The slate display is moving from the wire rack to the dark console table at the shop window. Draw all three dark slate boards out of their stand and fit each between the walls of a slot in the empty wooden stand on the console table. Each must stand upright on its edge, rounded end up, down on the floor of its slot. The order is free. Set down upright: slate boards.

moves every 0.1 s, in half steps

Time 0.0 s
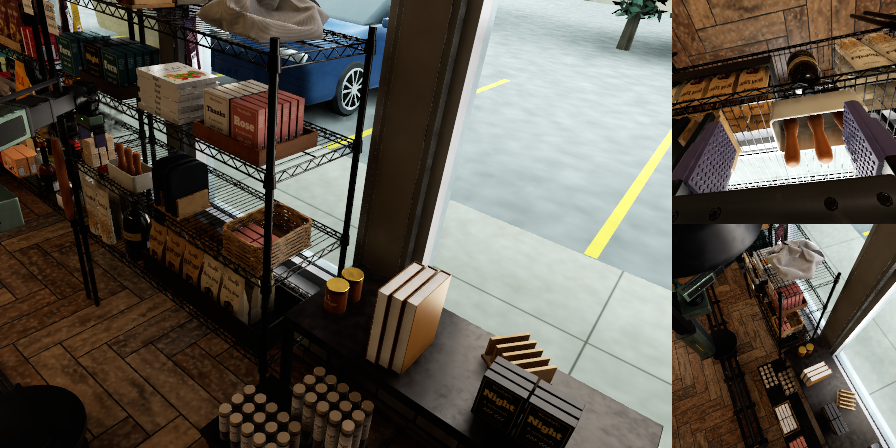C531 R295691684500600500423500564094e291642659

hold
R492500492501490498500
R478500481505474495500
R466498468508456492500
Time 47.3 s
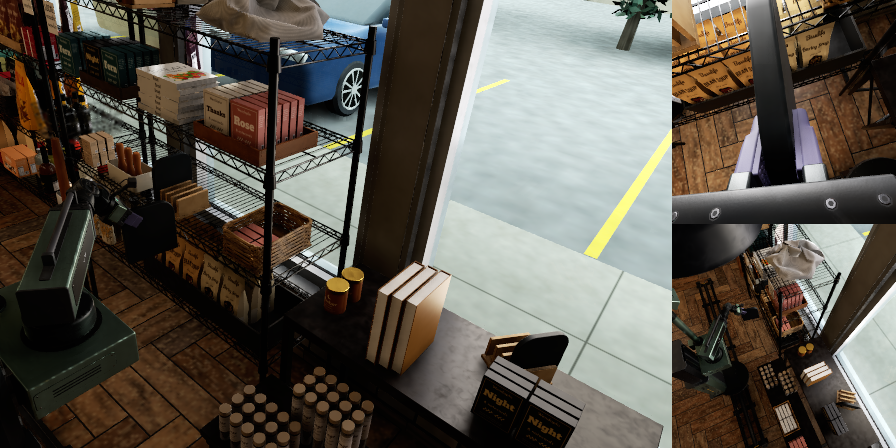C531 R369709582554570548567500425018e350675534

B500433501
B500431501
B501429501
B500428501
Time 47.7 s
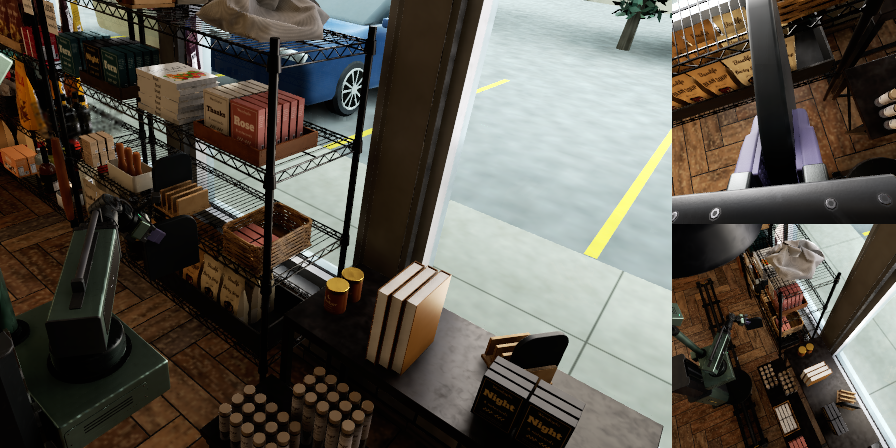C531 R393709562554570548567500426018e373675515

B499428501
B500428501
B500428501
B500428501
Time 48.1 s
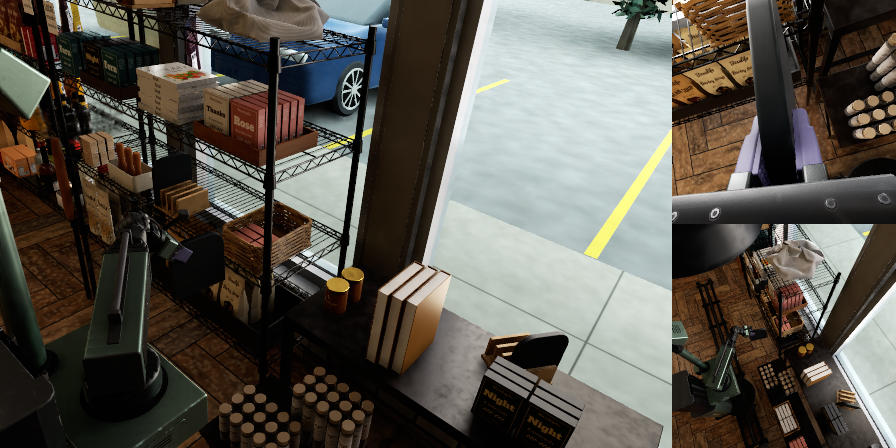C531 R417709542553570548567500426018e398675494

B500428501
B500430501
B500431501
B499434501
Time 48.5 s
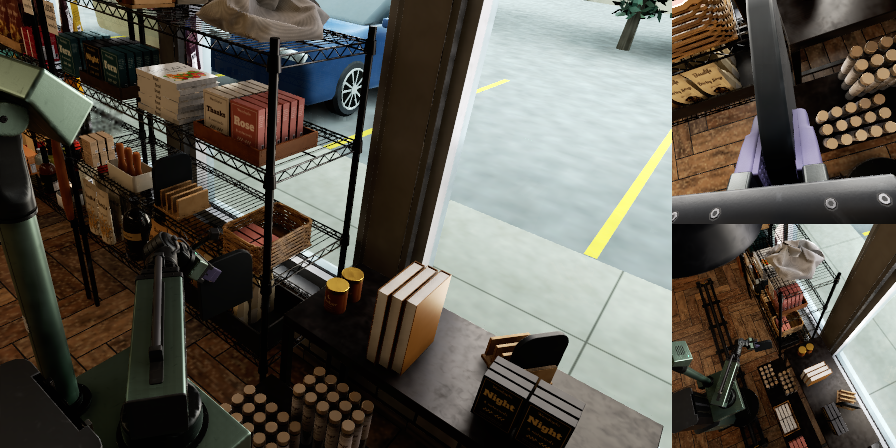C531 R441709522553570548567500426018e422675474

B499436501
B500439501
B500442501
B500445501
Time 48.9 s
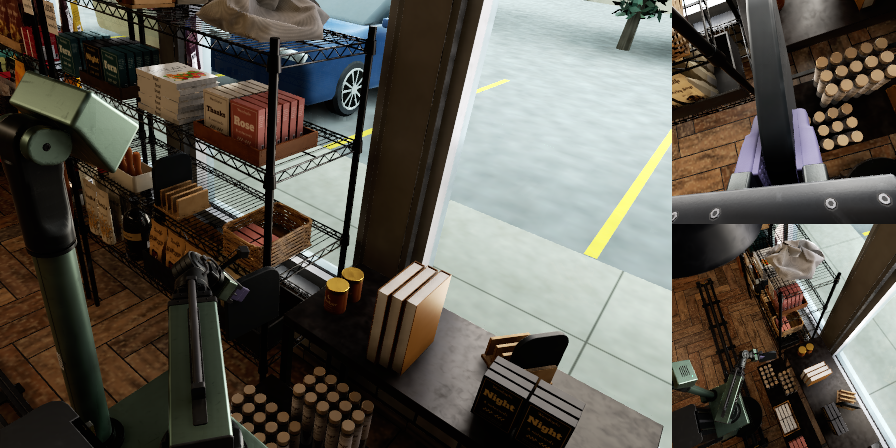C531 R462709505553570548568500426018e443675457

B499448501
B499452500
B500457500
B500461501
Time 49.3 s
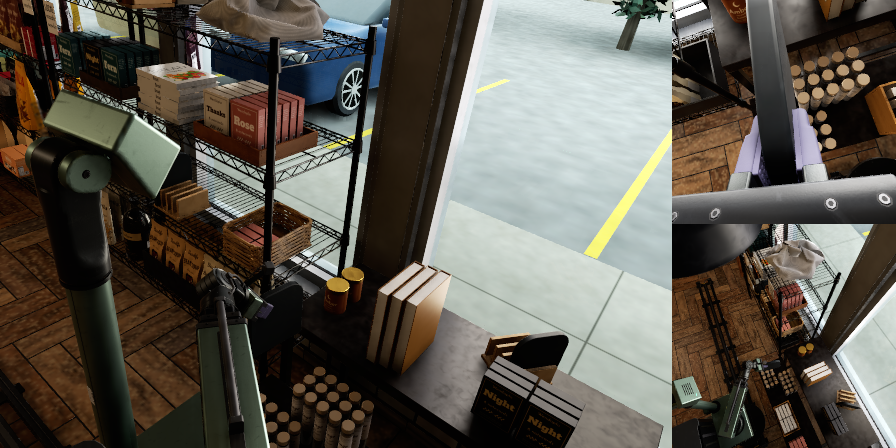C531 R479709491553570548568500426018e460675443

B500466501
B499471500
B499476500
B500480501
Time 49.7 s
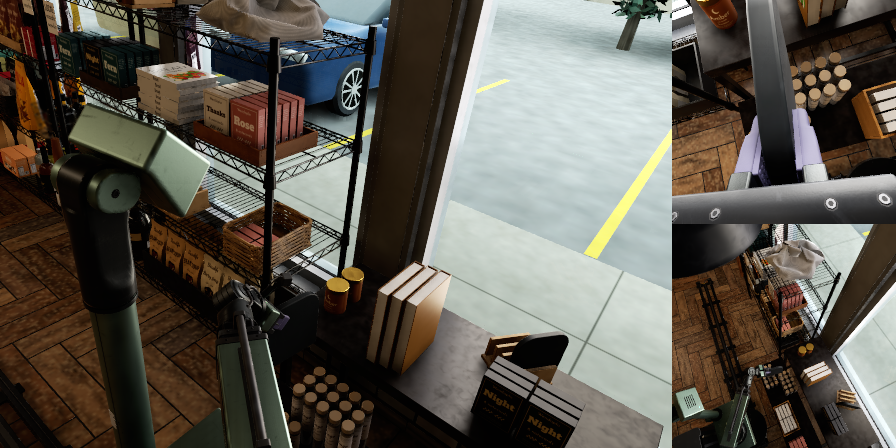C531 R489709482553570548568500427018e470675435

B500485500
B500491500
hold
hold
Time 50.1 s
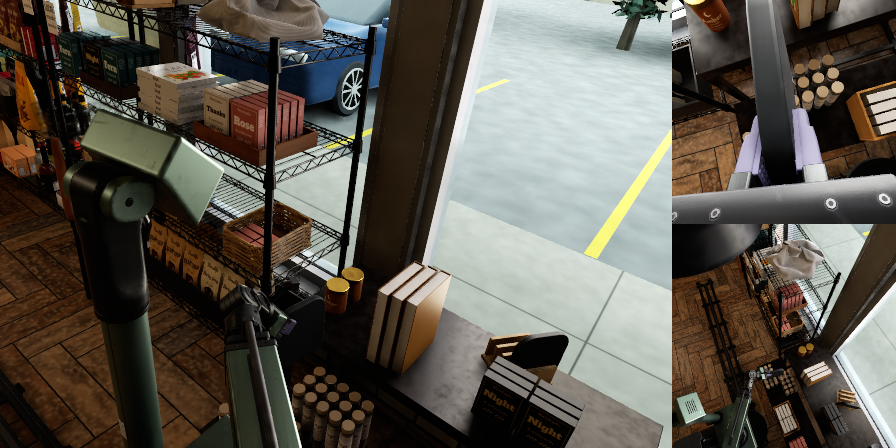C531 R492709480553570549568500427018e473675432

hold
hold
hold
R499500498
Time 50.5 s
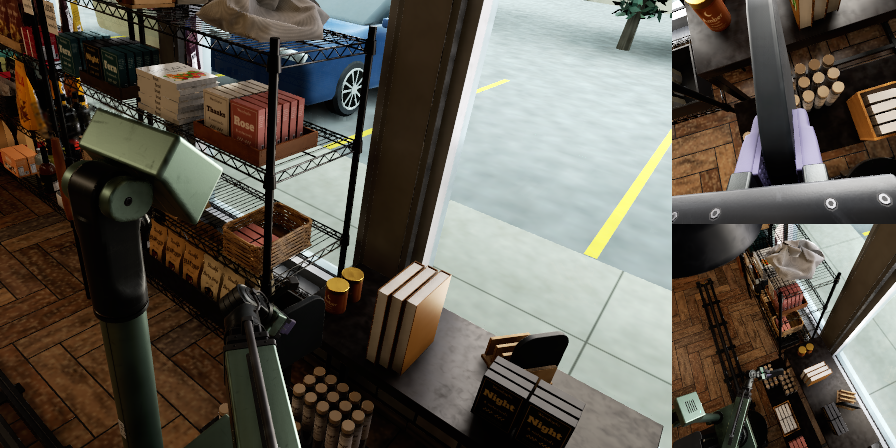C531 R492709480553570549568500427018e473675432

R499512498e498516499
R499524498e498528499
R498530499e498534499
R499522498e498526501
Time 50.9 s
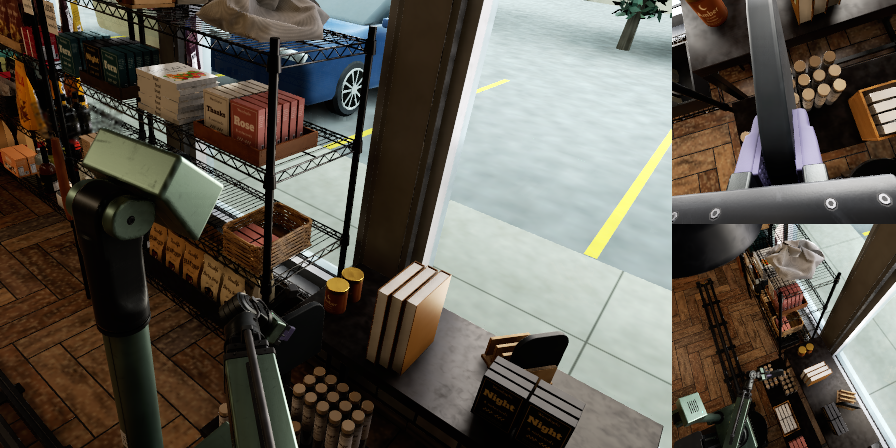C531 R492715480553570549568500427018e473680432

hold
R500496500
hold
hold
hold
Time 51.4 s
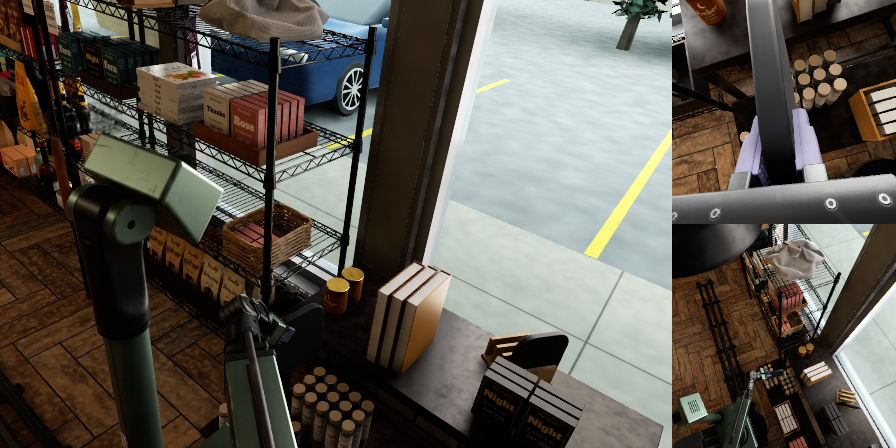C531 R492716480553570549568500427018e473682432

R524496497501506498500
R551496496501512498500
R573496494503516497500
R585494493503520497500
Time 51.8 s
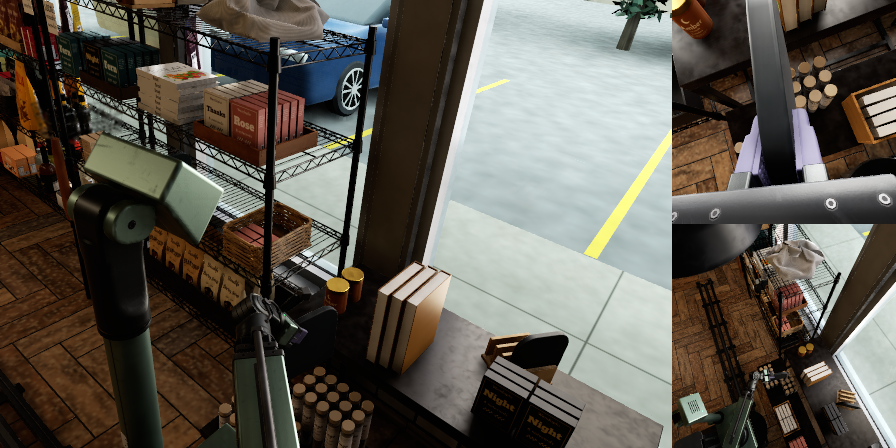C531 R502716479556570544562500422018e480682433

R597496489503522497500
R603496488501522498500
R604496485501520498500
R602494486503516497500
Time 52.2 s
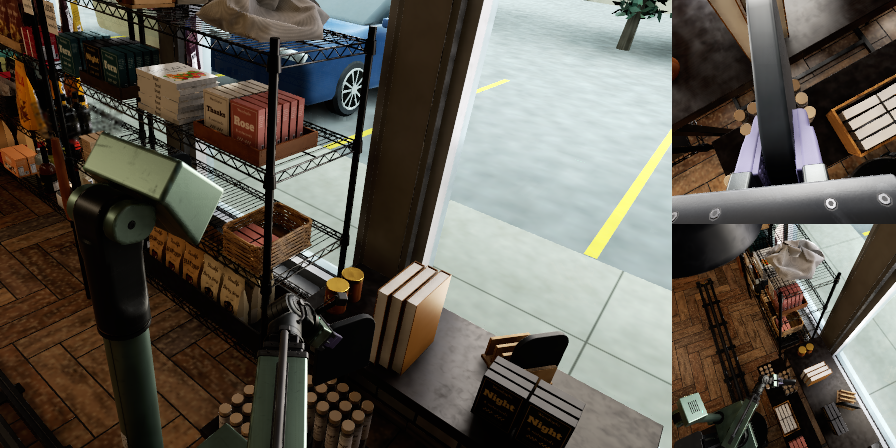C531 R524716477562570534549500413018e494682435

R601494488503512497500
R602496492501510496500
R601496496
R601496498501502498500
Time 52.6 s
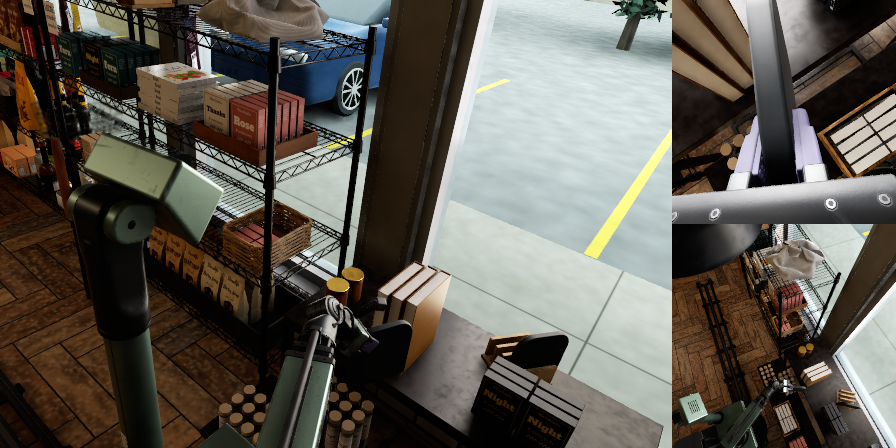C531 R547716476565570530543500410018e511682436

R601496503501500498500
R598496510501498496500
R598496516501496496500
R597496518501494498500
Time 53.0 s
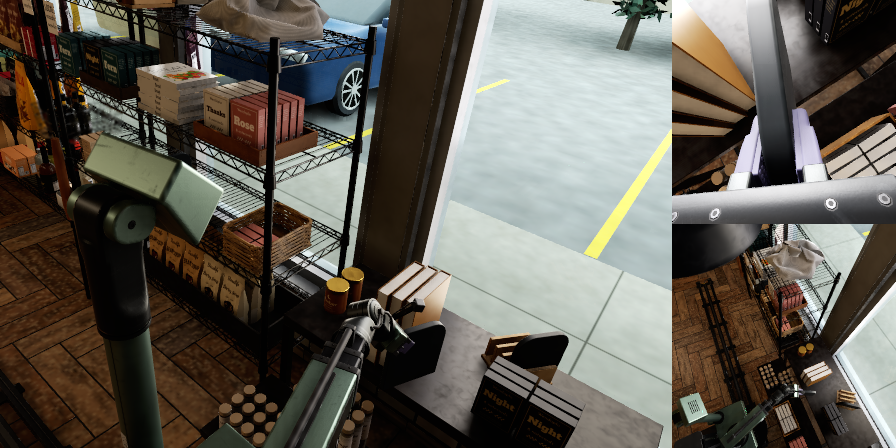C531 R570716478564570532544500410018e529682439

R594496525501494498500
R594494532501496496500
R592494538501496496500
R591496543
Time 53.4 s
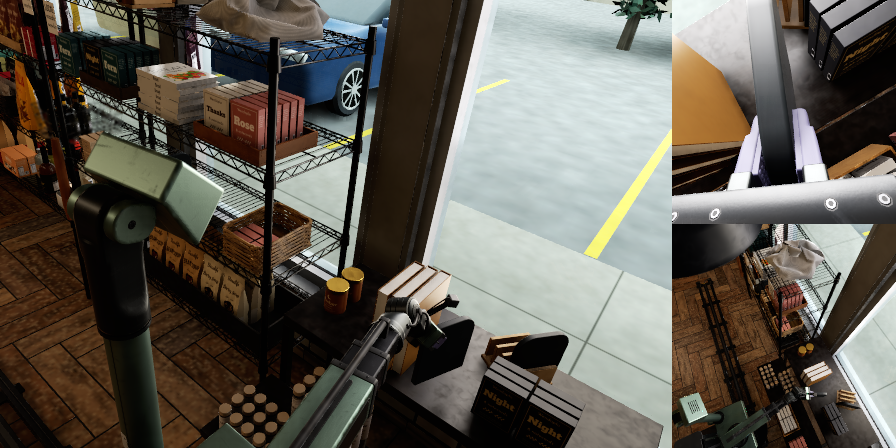C531 R591716485562571534548500412018e548682446

R590496545
R589496550
R587496552501502498500
R586496553501506498500
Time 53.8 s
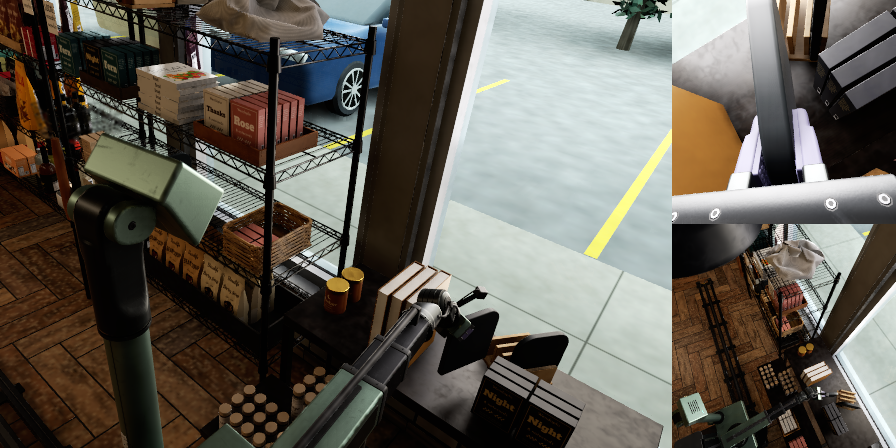C531 R611717496562571534548500412018e566682458

R587494552501508498500
R587494550501510498500
R590494545501512498500
R590494539502514499500
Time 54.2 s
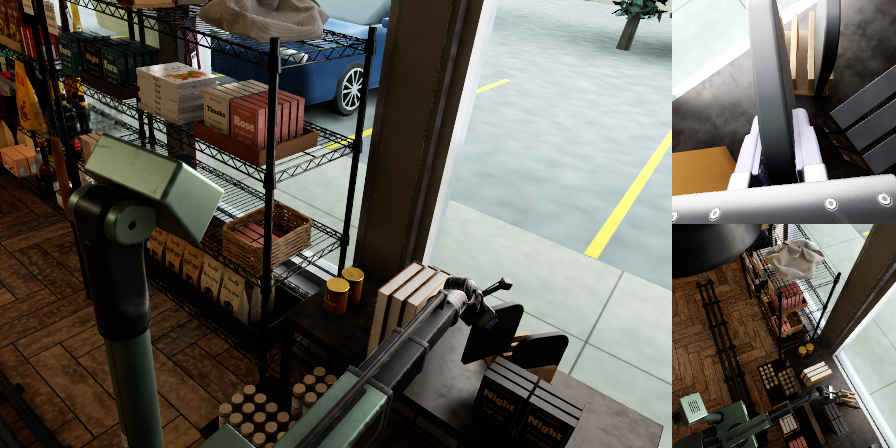C531 R631717507565571528541499409018e584682473

R581494531501514498500
R573494523503512497500
R562494514503510497500
R554494506501508498500
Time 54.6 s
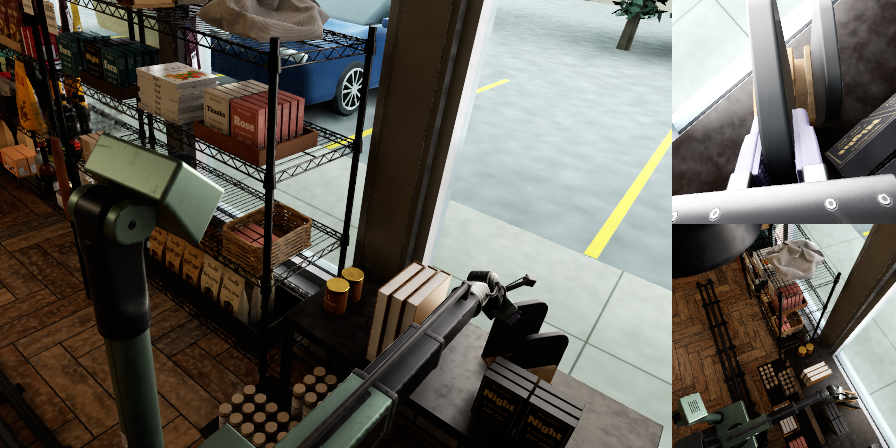C531 R647717512567571522532500405018e599682481

R550494500501508498500
R549494499501506498500
R543494496501506496500
R534494495
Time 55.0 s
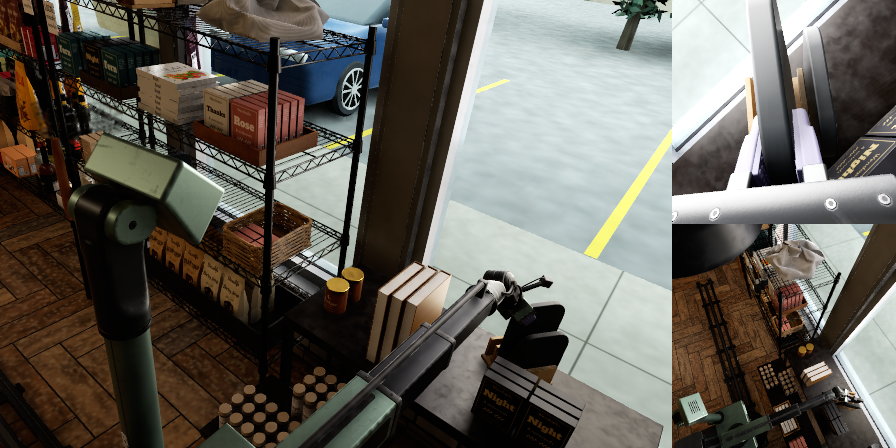C531 R658717512568571519527500404018e609682484

R519494495501502498500
hold
hold
hold
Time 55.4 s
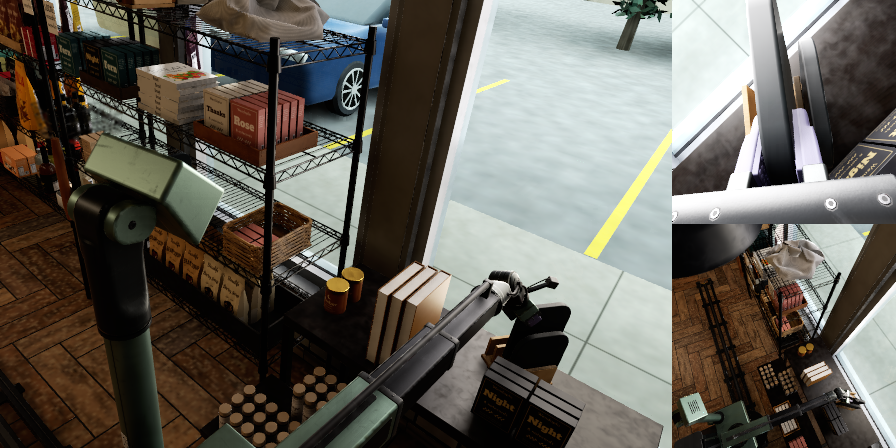C531 R661717511568571518526500403018e611682484

R498494501
R498494501499500496500
hold
R498494501
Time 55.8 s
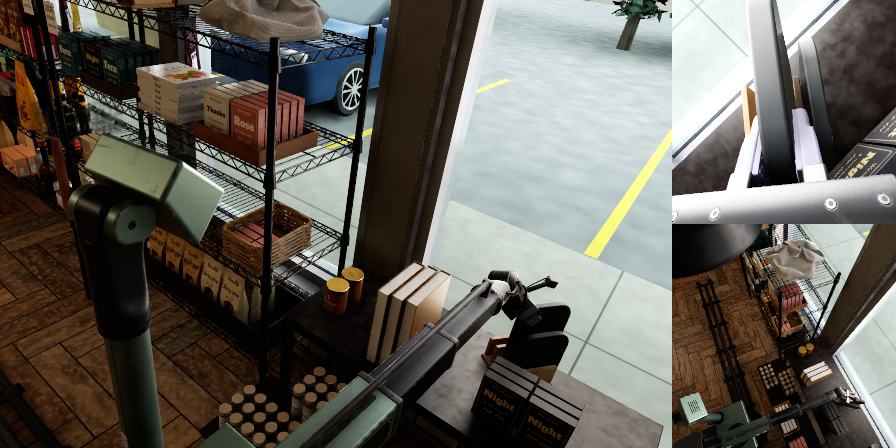C531 R661717512568571517526499403018e611682484

hold
R498494501
hold
hold
R498494499
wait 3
R498496499
hold
hold
R499498498
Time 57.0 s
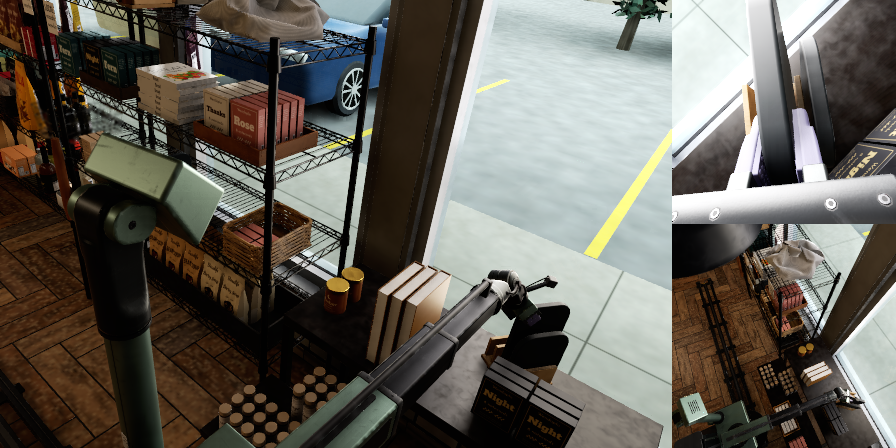C531 R661717512568571518526499403018e611682484

R499500498
R498500501
R498498501
R498500499
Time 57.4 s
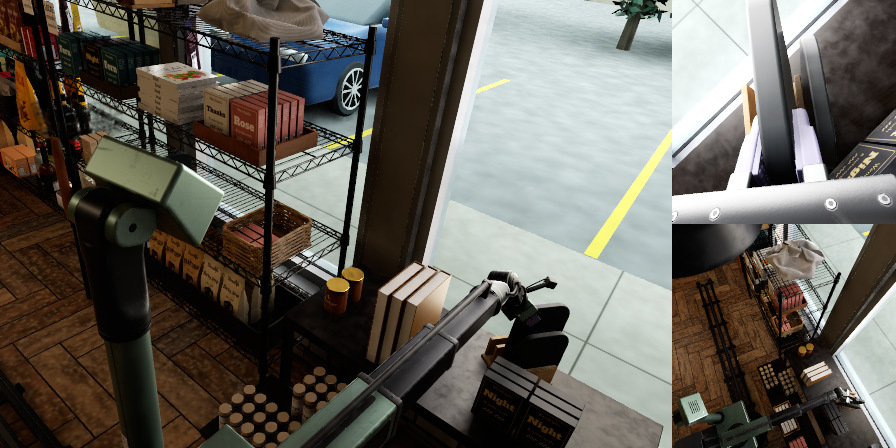C531 R661718512568571518526499403018e611683484

R499500498
R499500498
R498502499
R498502499
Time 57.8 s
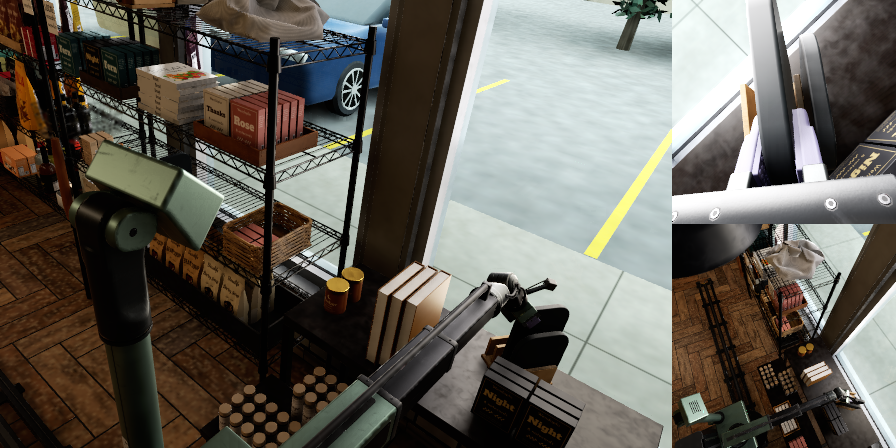C531 R661719512568571518526499403018e611684484

R498502499
R498502499
R498502499
R499504498
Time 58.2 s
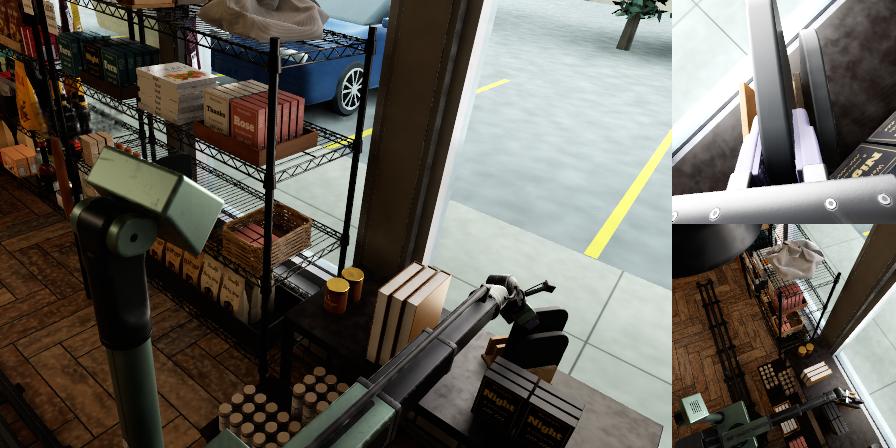C531 R661721512568571518526499403018e611686484

R499504498
R498504501
R498504501
R498504499
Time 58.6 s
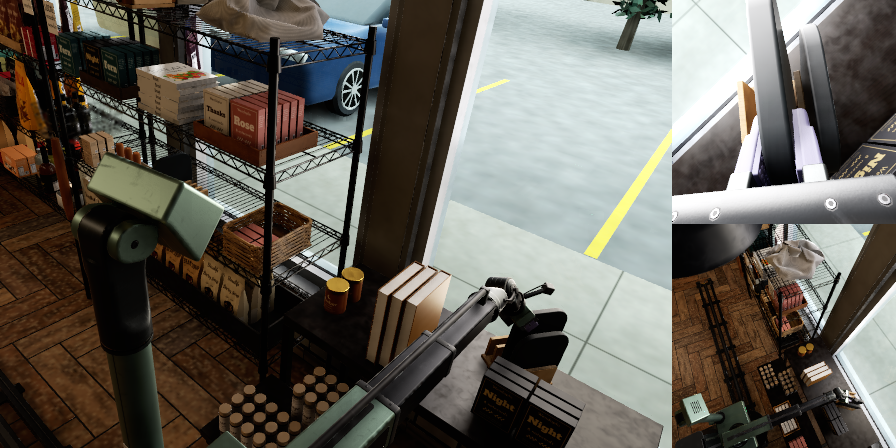C531 R661723512568571518526499403018e611688484

R499504498
R498504499
R498506499
R498506499
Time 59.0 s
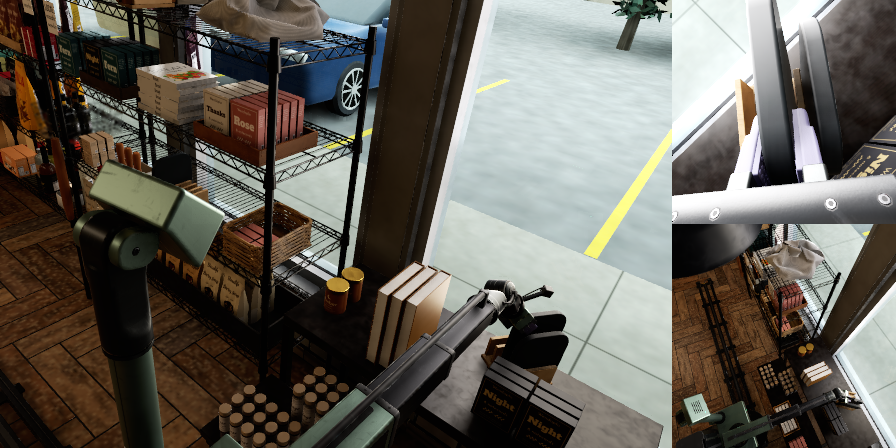C531 R661725512568571518526499403018e611690484

R499504498
R499504498
R498506499
R498506501
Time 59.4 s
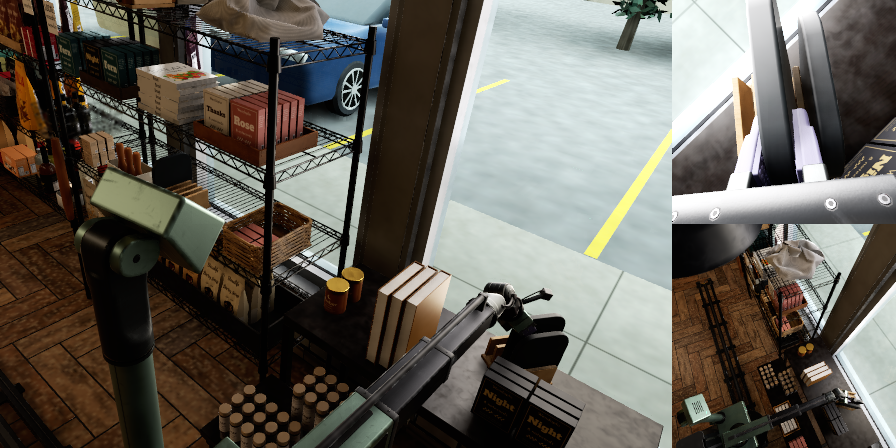C531 R661727512568571518526499403018e611693484

R498504501
R498504499
R498506499
R499506498
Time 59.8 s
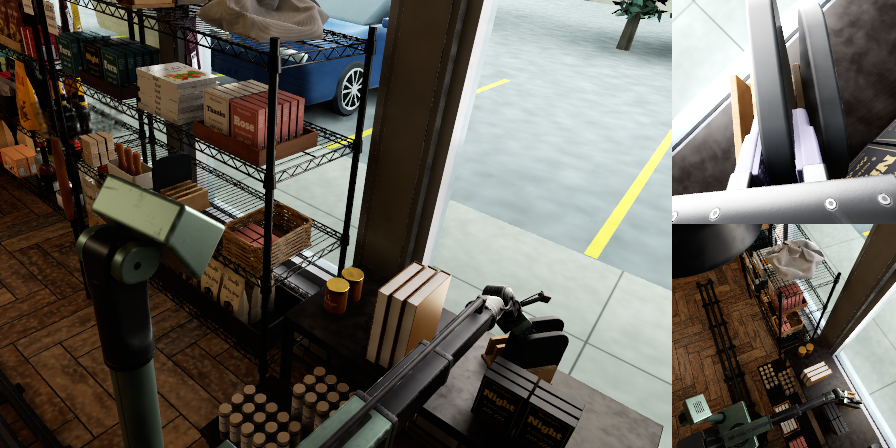C531 R661730512568571518526499403018e611695484

R499506498
R498504499
R498504501
R498504501
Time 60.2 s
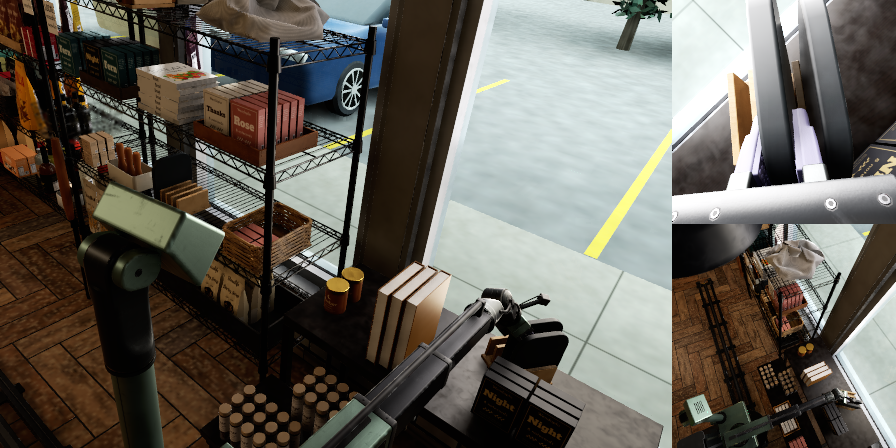C531 R661732512568571518526499403018e611697484

R499504498
R499504498
R498504499
R498504499
